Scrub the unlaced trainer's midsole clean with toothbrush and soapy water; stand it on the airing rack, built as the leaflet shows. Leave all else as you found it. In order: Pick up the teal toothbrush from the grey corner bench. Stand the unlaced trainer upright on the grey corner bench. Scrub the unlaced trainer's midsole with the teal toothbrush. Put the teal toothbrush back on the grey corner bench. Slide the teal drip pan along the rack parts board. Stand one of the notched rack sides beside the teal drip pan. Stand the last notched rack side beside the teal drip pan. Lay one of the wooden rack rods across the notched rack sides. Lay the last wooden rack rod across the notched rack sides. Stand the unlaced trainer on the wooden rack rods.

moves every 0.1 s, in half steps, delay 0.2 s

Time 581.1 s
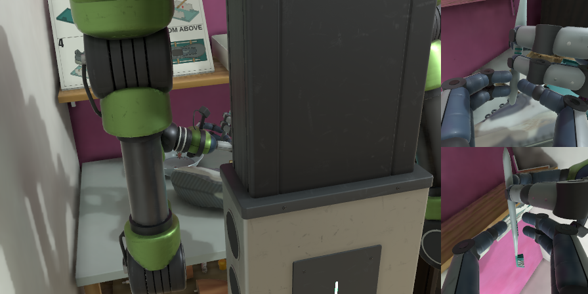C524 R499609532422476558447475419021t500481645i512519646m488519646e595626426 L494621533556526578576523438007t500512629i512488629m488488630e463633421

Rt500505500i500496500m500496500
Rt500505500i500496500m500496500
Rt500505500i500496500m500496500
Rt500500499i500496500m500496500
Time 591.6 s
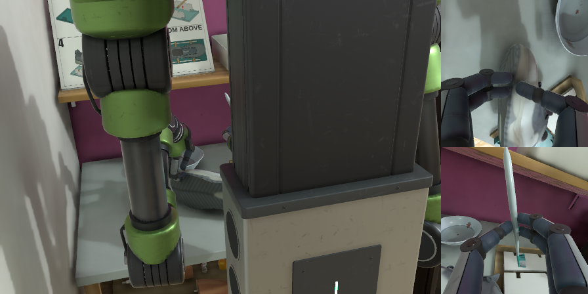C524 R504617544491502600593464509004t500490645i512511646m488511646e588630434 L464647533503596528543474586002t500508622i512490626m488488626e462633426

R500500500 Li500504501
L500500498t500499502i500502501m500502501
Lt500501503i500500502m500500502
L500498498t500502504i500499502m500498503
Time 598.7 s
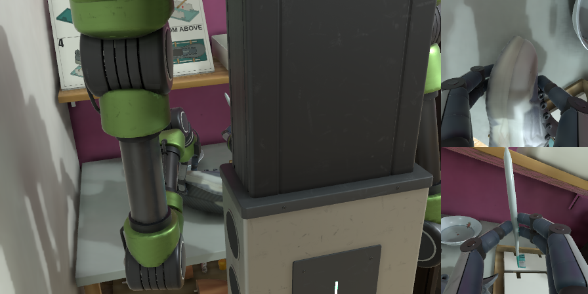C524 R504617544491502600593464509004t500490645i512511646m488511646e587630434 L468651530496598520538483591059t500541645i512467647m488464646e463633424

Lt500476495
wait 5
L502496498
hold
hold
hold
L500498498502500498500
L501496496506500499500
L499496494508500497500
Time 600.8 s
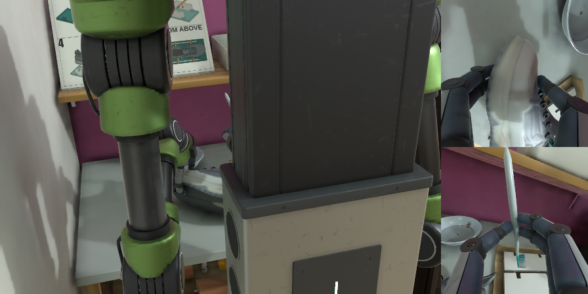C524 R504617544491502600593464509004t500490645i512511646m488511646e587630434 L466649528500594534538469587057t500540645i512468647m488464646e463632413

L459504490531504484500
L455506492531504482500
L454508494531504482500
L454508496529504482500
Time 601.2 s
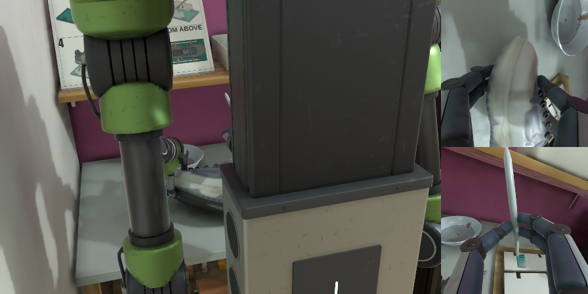C524 R504617544491502600593464509004t500490645i512511646m488511646e587630434 L461649527508587549537452579057t500540645i512468647m488464646e467631403

L456508500527502484500
L460508500522502485500
L465508501518502488500
L470506500516502490500
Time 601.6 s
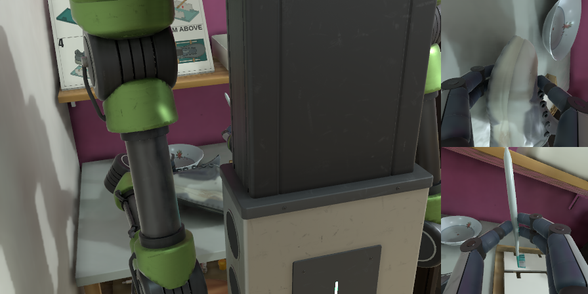C524 R504617544491502600593464509004t500490645i512511646m488511646e587630434 L454650526517576562533436569057t500540645i512468646m488464646e473630401

L476506501511502491500
L480504499509500493500
L484502500507500495500
L490500499505500497500
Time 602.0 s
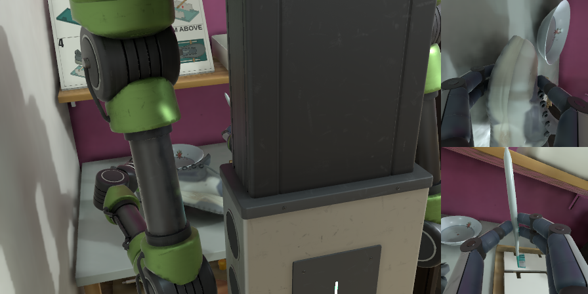C524 R504617544491502600593464509004t500490645i512511646m488511646e587630434 L448652527523569569530428562057t500540645i512468646m488464646e475630403

hold
hold
hold
L502498500t500482497i500515497m500515498
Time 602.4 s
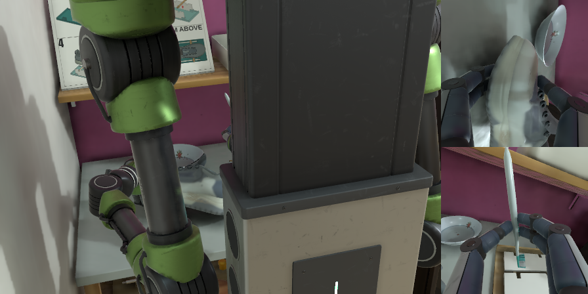C524 R504617544491502600593464509004t500490645i512511646m488511646e587630434 L446652527524566571528425560057t500540645i512468646m488464646e475630405

L502500500498500502500t500494499i500505499m500505499
L502500500496500501500t500501500i500499500m500499500
L502500500494500503500t500502500i500498500m500498500
L502502502487500504500t500503500i500497500m500497500
L503506505481500507500t500504500i500497500m500496500
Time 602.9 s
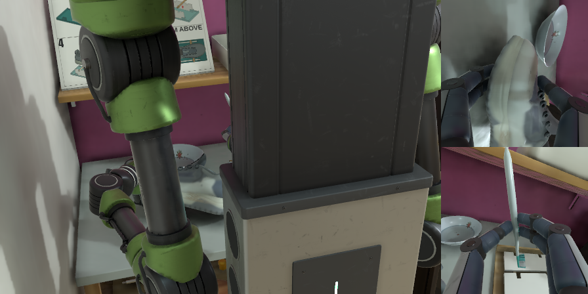C524 R504617544491502600593464509004t500490645i512511646m488511646e587630434 L446653527524567570529426561061t500542645i512466647m488462647e475630405

L503510505474500511500t500511501i500483500m500488500
L503512505472500512500t500518501i500473499m500481500
L503514505470500512500t500521501i500467497m500480500
L503514505470500514500t500517500i500481499m500479499
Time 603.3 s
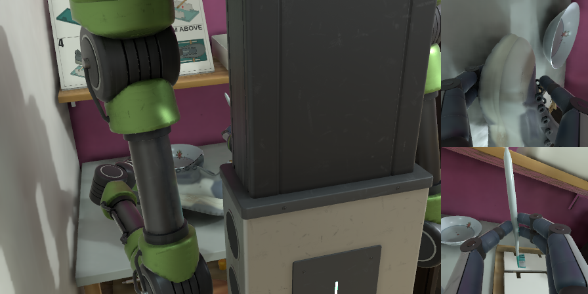C524 R504617544491502600593464509004t500490645i512511646m488511646e587630434 L447654528521575562532435569079t500550645i512455647m488453647e473631406

L502514502468500514500t500510500i500490500m500484499
L502516502468500514500t500505499i500498501m500485497
L500516500466500513500m500491498
L500516500466500515500
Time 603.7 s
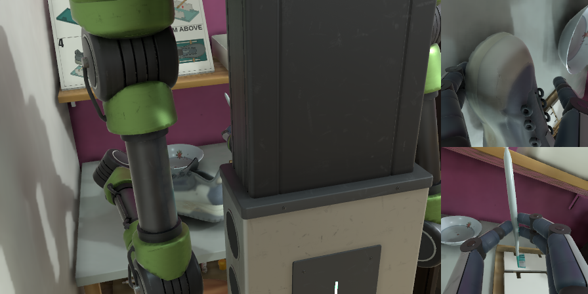C524 R504617544491502600593464509004t500490645i512511646m488511646e587630434 L447657528515587548536450579125t500570646i512429646m488428646e469632410

L500516498466500515500i500502501m500504502
L501516496468500516500m500508502
L499514494470500512500m500508502
L497512492472500512500
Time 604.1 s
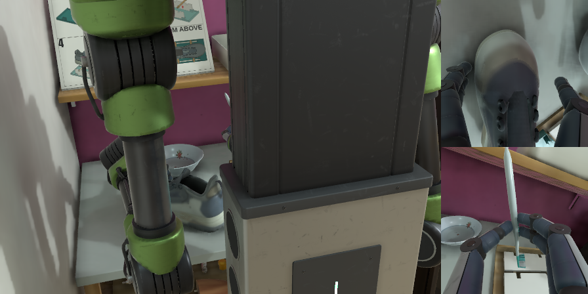C524 R504617544491502600593464509004t500490645i512511646m488511646e587630434 L447660528507595530540470587126t500571645i512430647m488424645e465633417

L497512490474500511500
L495506489476500511500
L497486492483500506500
L499462494490500501500
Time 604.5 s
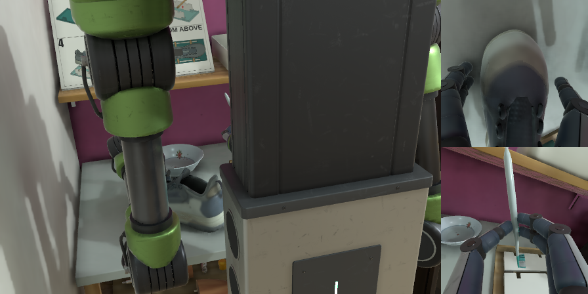C524 R504617544491502600593464509004t500490645i512511646m488511646e587630434 L446663527501599514541487590125t500571645i512430647m488430646e463633423

L503444494492500483500
L503436492489500464500
L503434490486502443500
L504438488485502435500
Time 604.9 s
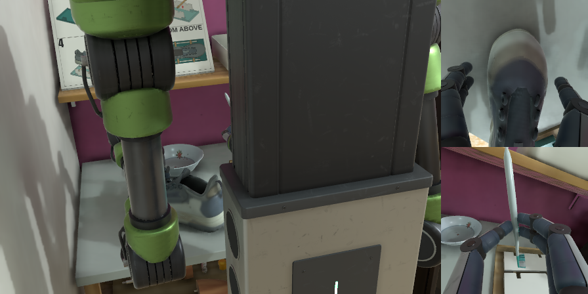C524 R504617544491502600593464509004t500490645i512511646m488511646e587630434 L446657525504600507541492591124t500571645i512430647m488430646e462633427

L503454490489502450500
hold
hold
L503496496498500498500
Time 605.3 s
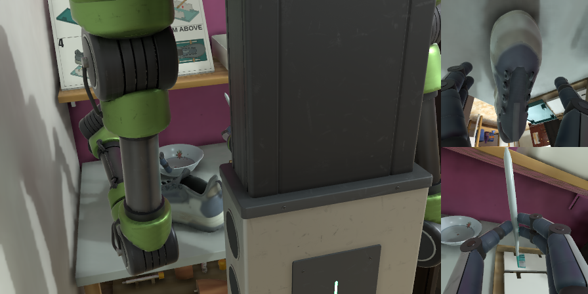C524 R504617544491502600593463509004t500490645i512511646m488511646e587630434 L447648524534594500538486591124t500571645i512430647m488430646e457632436

hold
hold
R480504511504494488500 L499510504500506500500t500494500i500504499m500505500
R456508524507488479500 L501520508500512500500
R424514540503480478500 L505530511498514500500t500495500i500504500m500505500
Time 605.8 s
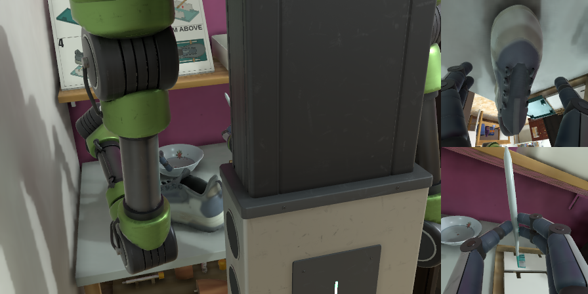C524 R504617544491502600593464509004t500490645i512511646m488511646e588630434 L448647524536593499538486591124t500571645i512430647m488430646e456632437

R402518553496476483500 L509536509t500496501i500502501m500503501
R390522563492472487500 L512540504500506500500t500499500i500501500m500501500
R389524573493470489500 L514538498i500501500
R394522580495472495500 L515534496t500501500
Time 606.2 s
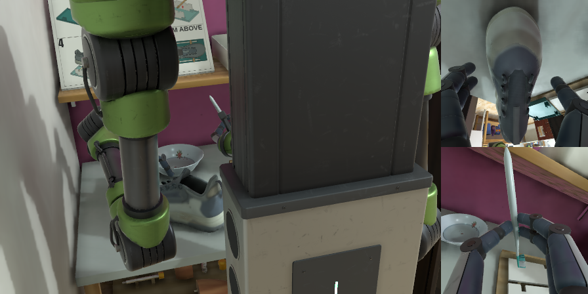C524 R494619550482501598587454517004t500490645i512511646m488511646e580632441 L448652525536593496544487589112t500565645i512435647m488436647e455632439

R397518587493478505500 L513526496
R400518591482486516500
R402518593470492526500 L504506499
R404520594455498536500
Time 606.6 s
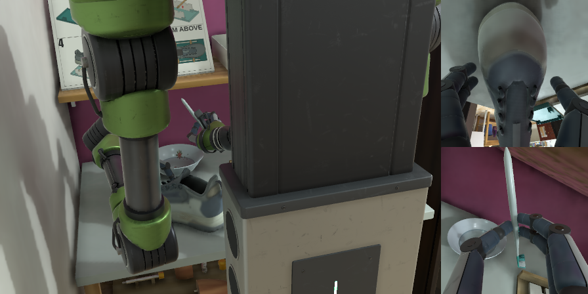C524 R475623563467506594582452531004t500490645i512511646m488511646e565633455 L450658525536593496545486588112t500565646i512436647m488436647e457632436

R411522590442502542500
R425520576440504542500
R443516559447504535500
R467510536464502523500
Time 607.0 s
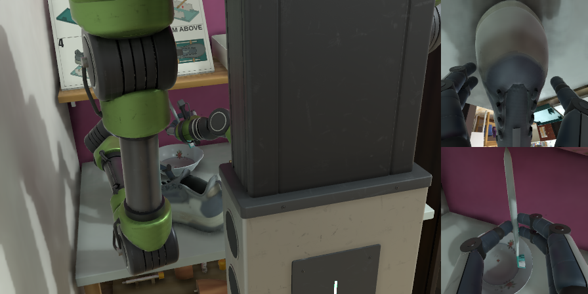C524 R460627577463517591586470540004t500490645i512511646m488511646e551628472 L451659525536593496545486588112t500565646i512436647m488436647e457632436

R484504516480502511500
hold
R500498498
hold
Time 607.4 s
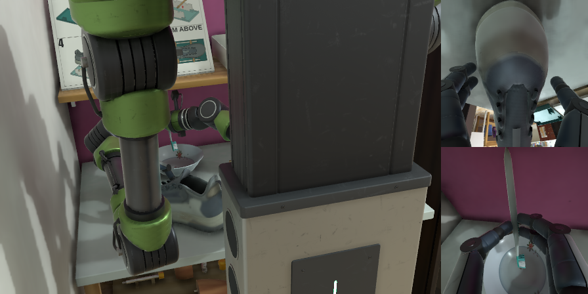C524 R450630586460535585590499543004t500490645i512511646m488511646e543624481 L451659525536593496545486588112t500565646i512436647m488436647e457632436

hold
R502512498 Lt500496500i500504500m500505500
R502526498
R502544498 Lt500496500i500504500m500505500
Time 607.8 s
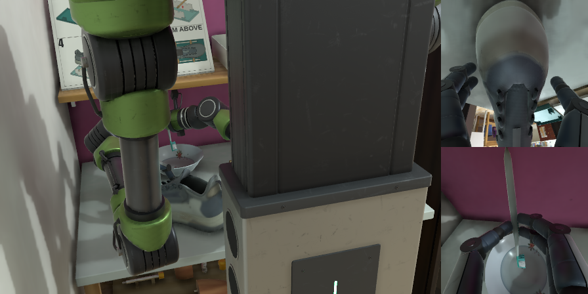C524 R450630586460536584590499543004t500490645i512511646m488511646e543623481 L451659525536593496545486588112t500565646i512436647m488436647e457632436

R502550498 Lt500496500i500504500m500505500
R502552498 Lt500496500i500504500m500505500
R502548498 Lt500496500i500505500m500505500
R502544498 Lt500496500i500505500m500505500
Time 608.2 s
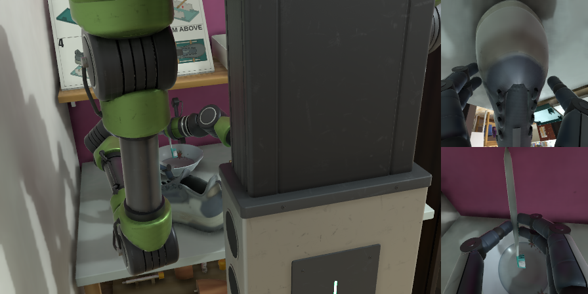C524 R450637586460536584590499543004t500490645i512511646m488511646e544624481 L451659525536593496545486588100t500559646i512442647m488443647e457632436

R502540498 Lt500496500i500505500m500505500
R500530502 Lt500496500i500499500m500505500
R499516504 Lt500496500i500499500m500505500
R502500498 Lt500496500m500505500
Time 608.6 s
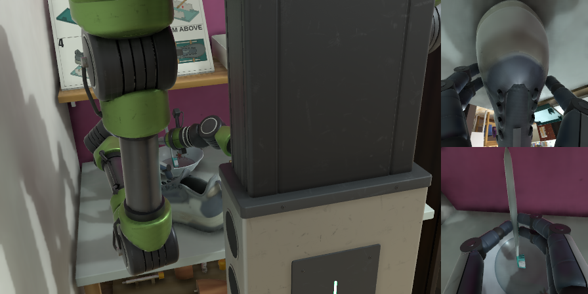C524 R450645586460536584590499543004t500490645i512511646m488511646e544624481 L451659525536593496545486588091t500555646i512445647m488449647e457632436

R508486489 Lt500496500m500501500
R506468489 Lt500496500m500500501
R503452496 Li500503500m500504500
R500434502 Lt500488500i500511501m500512500
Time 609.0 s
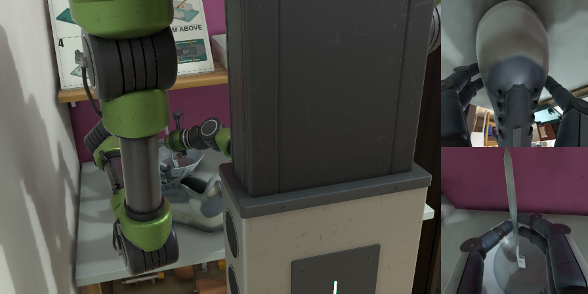C524 R450645586460536584590499543004t500490645i512511646m488511646e544624481 L451659525536593496545486588087t500551646i512444647m488450646e457632436

R499426504 Lt500479498i500518501m500520499
R500428502 Lt500476497i500519500m500521498
R502438500 Lt500475497i500520500m500522498
R502460498
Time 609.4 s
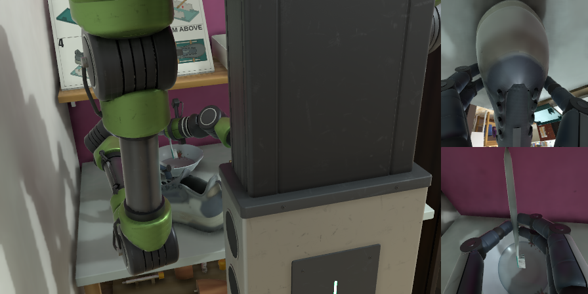C524 R450635586460536584590499543004t500490645i512511646m488511646e544624481 L451659525536593496545486588083t500548645i512446647m488451647e457632436

Li500520500m500522498
R500492498
hold
hold
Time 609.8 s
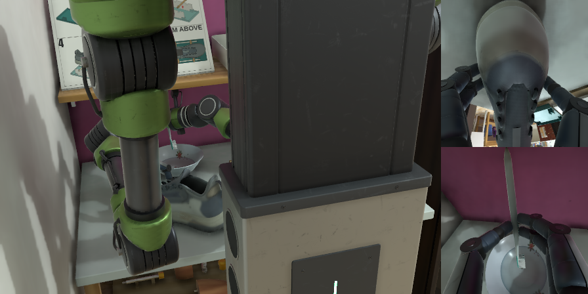C524 R450629586460536584590499543004t500490645i512511646m488511646e543623482 L451659525536593496545487588082t500548645i512446647m488452647e457632436

hold
R503498480514494490500 L501496496502498500500
R505496462529486478500 L501494494502496502500
R509496437548478462500 L498492488502492502500
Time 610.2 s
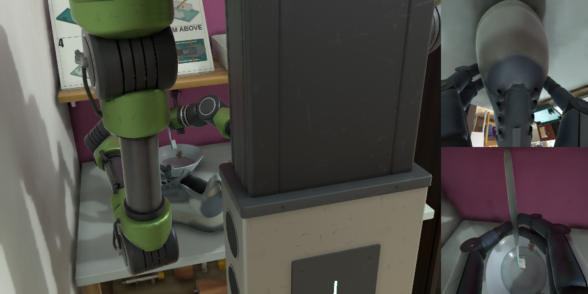C524 R450629586460536585590499543004t500490645i512511646m488511646e543623482 L451659525536593496545487588082t500548645i512446647m488452647e457632436

R512492417559472454500 L497492481502486502500
R514484397561468452500 L494494473502480502500
R516476383559466456500 L491494466502474502500
R519468377547466466500 L489496462502470502500
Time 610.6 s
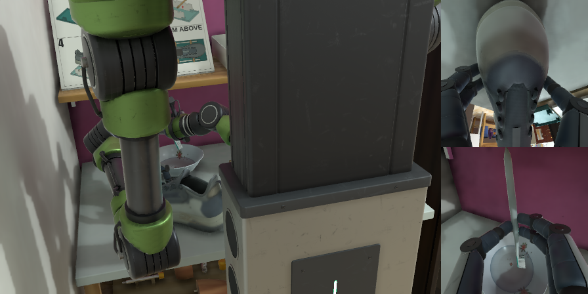C524 R451628576455521587581469549004t500490645i512511645m488511646e547627475 L450658523535594498540487591082t500548645i512446647m488452647e458632434

R519462375538468477500 L490496458500468500500
R521456378524472487500 L491498460500468500500
R521454378515474496500 L495500463500470498500
R523452378507474505500 L497502467500476498500
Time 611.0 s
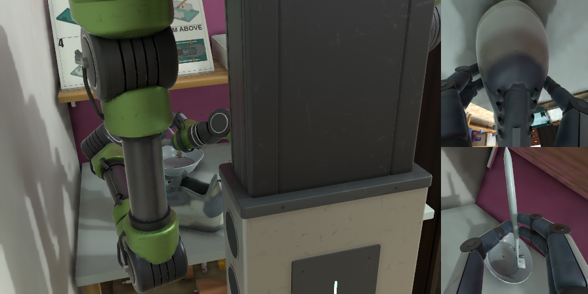C524 R454622556442508581563441551004t500490645i512511645m488511646e556631463 L448658517534594505524486596082t500548645i512446647m488452647e462633425

R521452378500474512500 L498502473500482498500
R521452378495472520500 L498502484500488498500
R521454378493472523500 L497502490500492498500
R521458376490472527500
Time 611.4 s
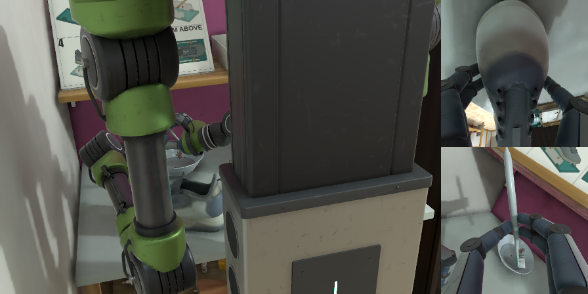C524 R457614535431503572556440557004t500490645i512511645m488511646e565633454 L447658512534593509511486598082t500548645i512446647m488452647e466633418

R523462376490470529500 L501500496500498498500
R526468374492470529500
R530476375494468529500
R536488376496468528500
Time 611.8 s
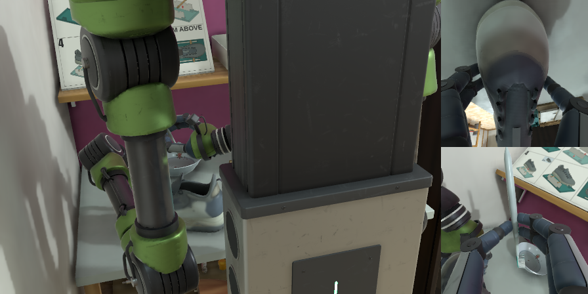C524 R460608517421497561554450567004t500490645i512511645m488511646e576633445 L447659512535593510508486599082t500548645i512446647m488452647e467633416

R542502377499466522500
R546524385502466516500
R549548396505468509500
R546578418502474500500
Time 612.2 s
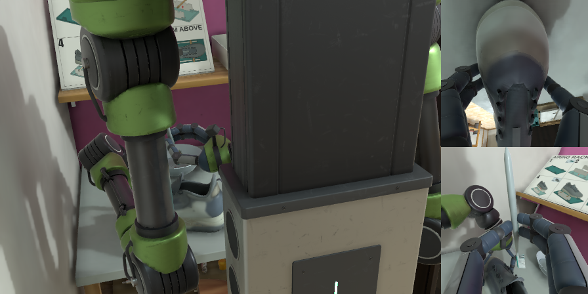C524 R465606496412486546548459578004t500490645i512511645m488511646e590630436 L447659512535593510508486599082t500548645i512446647m488452647e467633417

R543600439501480494500
R538616459497486490500
R536620473496490487500
R531606482494494487500
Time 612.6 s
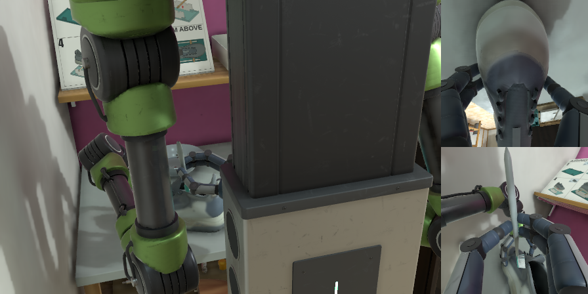C524 R473616481407484532536459584004t500490645i512511645m488511646e601625428 L447659512535593510508486599082t500548645i512446647m488452647e467633417

R526586487493496489500
R515554492497498492500
hold
R502508498
